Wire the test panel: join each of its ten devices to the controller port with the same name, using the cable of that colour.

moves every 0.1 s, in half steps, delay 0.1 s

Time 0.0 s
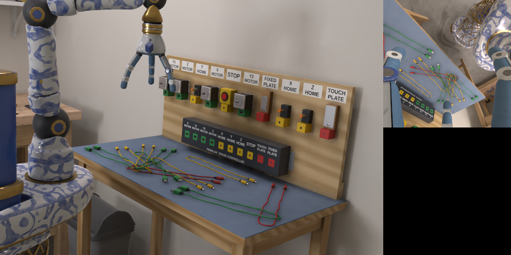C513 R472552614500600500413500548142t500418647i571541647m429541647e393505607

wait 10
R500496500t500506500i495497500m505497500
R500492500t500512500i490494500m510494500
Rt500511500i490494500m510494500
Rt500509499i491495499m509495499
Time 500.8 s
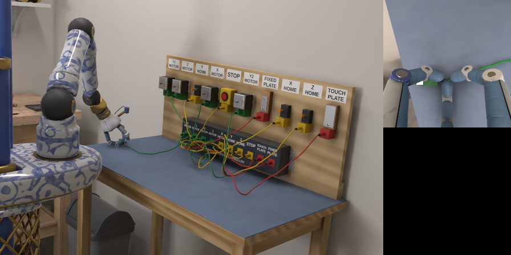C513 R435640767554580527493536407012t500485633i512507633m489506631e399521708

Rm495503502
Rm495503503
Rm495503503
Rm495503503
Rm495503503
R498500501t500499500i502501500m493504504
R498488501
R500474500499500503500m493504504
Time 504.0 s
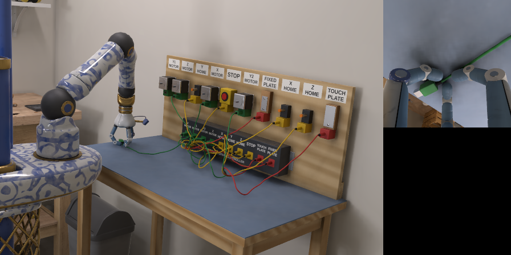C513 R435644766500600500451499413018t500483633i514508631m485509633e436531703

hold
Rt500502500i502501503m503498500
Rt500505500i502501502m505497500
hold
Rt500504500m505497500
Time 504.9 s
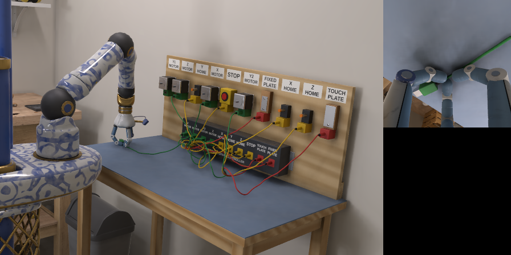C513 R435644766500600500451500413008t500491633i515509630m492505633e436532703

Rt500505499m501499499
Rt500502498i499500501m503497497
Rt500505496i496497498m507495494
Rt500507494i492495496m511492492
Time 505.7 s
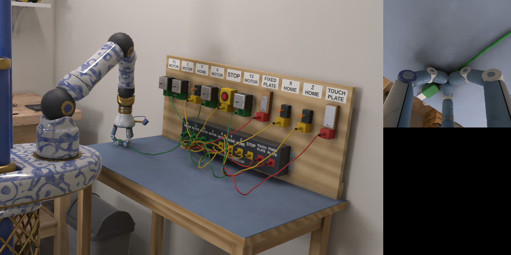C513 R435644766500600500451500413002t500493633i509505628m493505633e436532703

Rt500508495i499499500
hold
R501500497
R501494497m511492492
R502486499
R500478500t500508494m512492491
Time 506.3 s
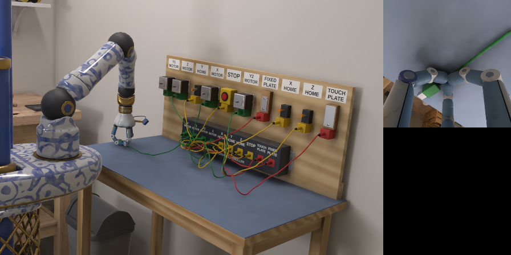C513 R435643766500600500451499413001t500493633i508505628m493506633e436531702

R500474500t500506496i501501501m509493494
R500470500t500504497i503502502m507494496
R500464500
R500460500t500505497
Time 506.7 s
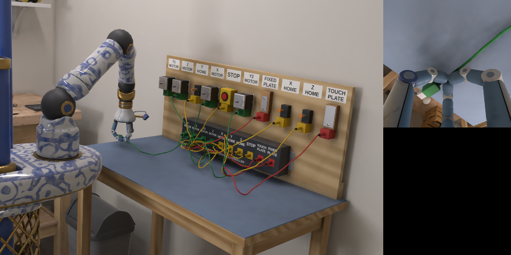C513 R435637766500600500451500413002t500493634i510506629m493506634e436529700

R500462500
R500468500
R500476500
hold
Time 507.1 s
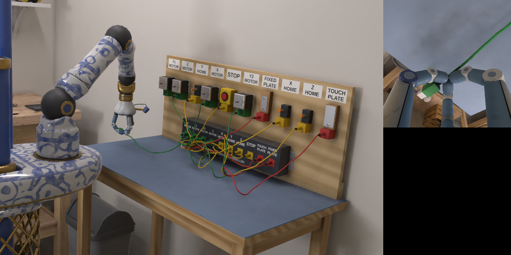C513 R435630766500600500451500413003t500493634i511507630m493506634e435525698

hold
hold
R504488502500502500500
R506478506500506500500
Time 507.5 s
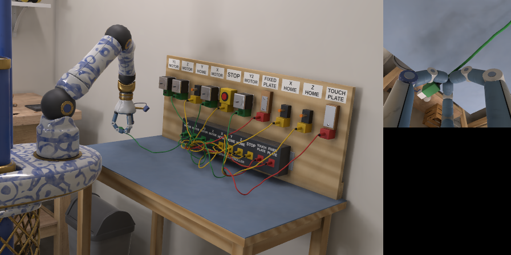C513 R435629766500600500451499413003t500493634i511507630m493506634e435524697

R509470506503518501500
R509468506507534503500
R509464506507546503500
R510462508507554503500
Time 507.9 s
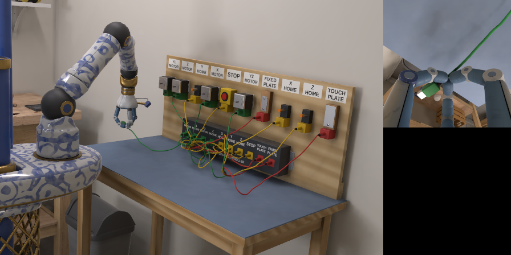C513 R437623768499600503436501423004t500493634i511507630m493506634e434522695

R511460510508560502500t500506496i499499500m508494494
R512456509510564501500t500507495i498499499m509493493
R512454509511566498500i497498498m510493492
R512454512511566498500t500508494i497498498m511492491
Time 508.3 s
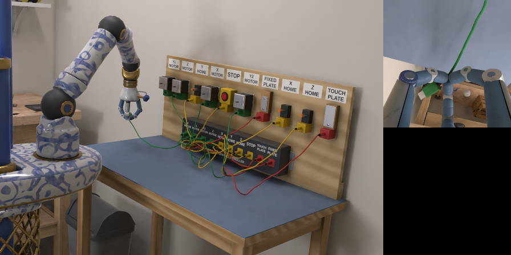C513 R439613770500600510409504460002t500493634i510506629m493506634e430517692

R513452513510568496500t500509493i497498498m512491490
R516454514509566495500i497498499m513491490
R517456516509564495500
R519460519509560495500
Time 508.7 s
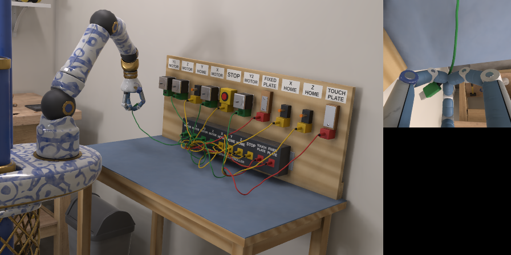C513 R443603773509598515401508508001t500493634i508505628m493506634e423512690

R523464521506554494500t500509493
R524470523503546493500
R526478524502532496500t500508494i499499499m512491491
R530484526502520496500t500506496i501501501m509493494
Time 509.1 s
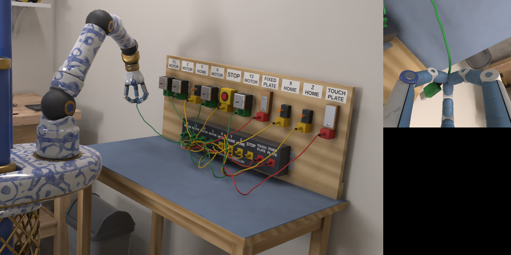C513 R448596778519597514411511545001t500493634i508505629m493506634e418513692

R527490525i502501502m508493495
R523496521
R515498512
hold
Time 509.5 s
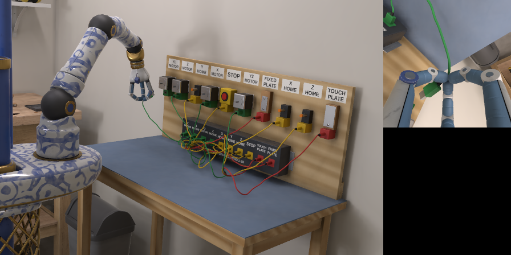C513 R453594782520597513414511550002t500493635i510506630m493506635e420517697

hold
hold
R511496510
R522494520496502498500
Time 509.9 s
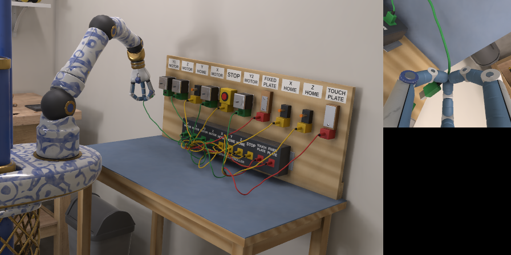C513 R453594783520597513414511550002t500493635i510506631m493506635e420517698

R526494526482504490500
R523494526470506481500t500507495i499500499m509493493
R515496521467506478500i499499499m510493493
R511498514471504480500t500508494i498499498m511492492
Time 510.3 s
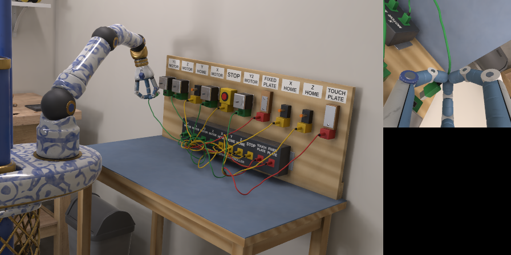C513 R459593787527596501416523550002t500493635i510506631m493506635e421527708

R509498511472504482500t500509493i497498498m512491491
R506500510478504483500t500510493i496498498m513491490
R500502504486502490500t500510492i496498497m514490489e484612550
R498500497494502494500
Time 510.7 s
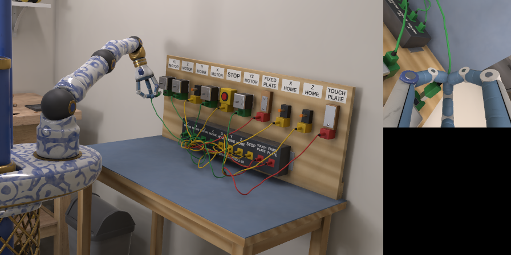C513 R461592789539590481422543546000t500494635i508505629m493506635e417550723

Rt500510492
hold
Ri497498498
hold
hold
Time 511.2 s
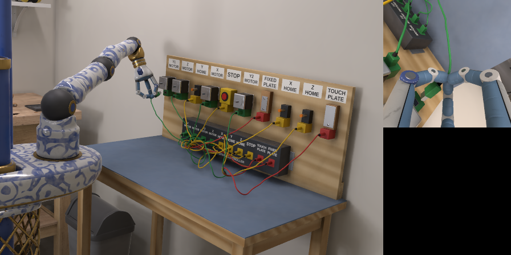C513 R461592789540589479423545546000t500494635i508505629m493506635e415557726

R496500498500498500500e501454486
R488502488498496501500e498412466
R477502479500488504500
R473504475498472508500
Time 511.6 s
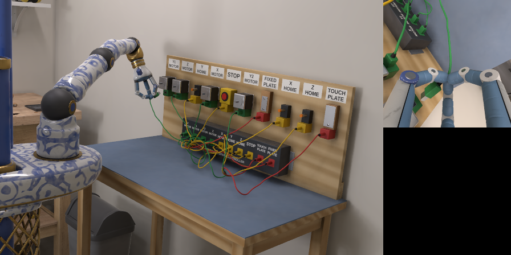C513 R459593787541589479422546543000t500494635i508505629m493506635e415548723

R469508470496456512500
R466514464495446515500
R464524464492440517500
R467534466487434517500
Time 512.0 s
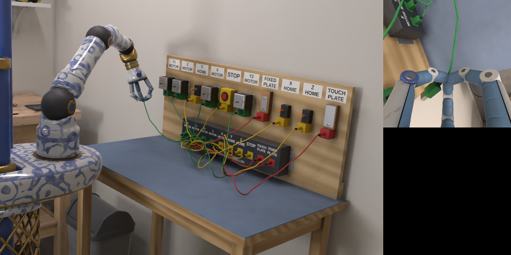C513 R453595782539591489410540519000t500494635i508505629m493506635e415527710

R470544471485430518500
R475552475484428517500
R480556479482426513500
R483558484480428510500
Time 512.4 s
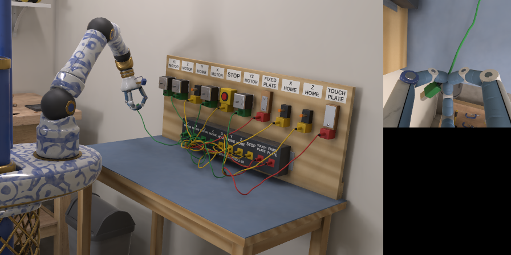C513 R446606776530595498412527460000t500494635i508505629m493506635e418519702

R484560486481430507500
R487560487482432504500
R491560489482438502500
R489562490484444501500
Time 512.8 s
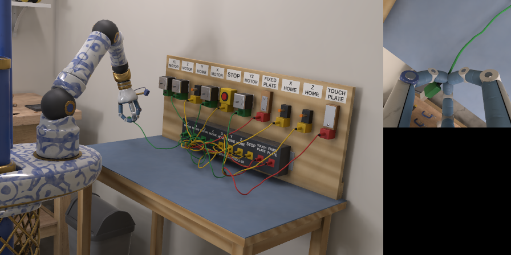C513 R443619773528596499444515419000t500494635i508505629m493506635e422521701

R490562492487454498500
R490560492492466498500
R491558494494478499500t500509493i498499498m513491490
R494556494t500507495i501500500m510493493
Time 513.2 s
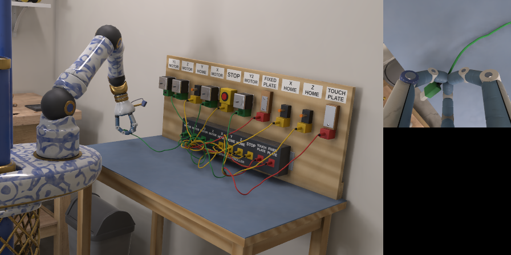C513 R441630771529596499469508405000t500494635i508505629m493506635e425526705

R498548497i501501501m509493494
R499536498
R498524497
R493510493
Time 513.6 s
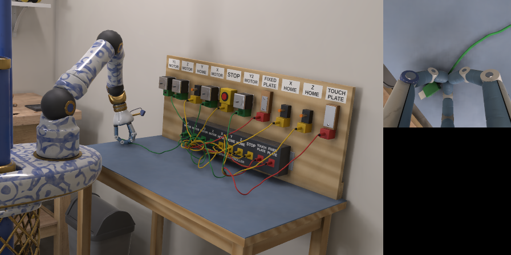C513 R440642771529596498473507404001t500494635i509505630m493506636e425530709

R489502490
R488500488
R488500488
R489500490
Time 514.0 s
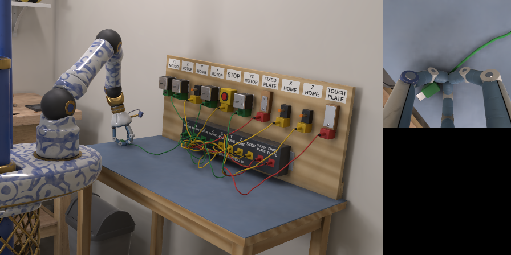C513 R438642769529596499473507404001t500493635i509506630m493506636e424530708

R491500494
R495500496
hold
hold
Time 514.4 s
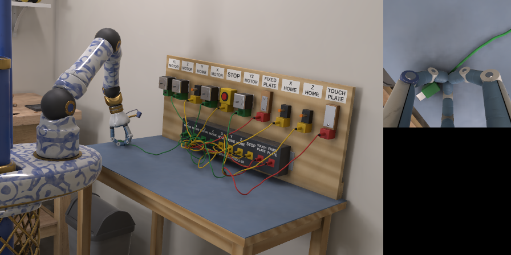C513 R437642767529596499473507404001t500493635i509506630m493506636e423529708

R500498500
R500496500t500503496i501500501m506495495
Rt500496497i504502502m499499496
Rt500491497i505503502m493502497
Rt500491498m492503498
